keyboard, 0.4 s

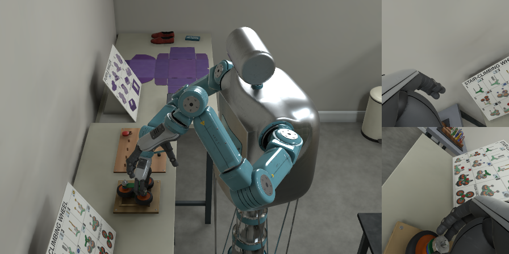R -182 1357 1493, 0 100 1, -37 1 -93, 28, tips 14 25 124, 24 68 125, 7 68 125. L -95 845 1016, 0 100 0, 96 0 29, 96, tips 15 12 123, 21 -106 124, 4 -106 125. Base. Camera 1437, 0 58 82, 100 0 0

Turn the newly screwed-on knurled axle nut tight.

R> a1 r1 w1 q44
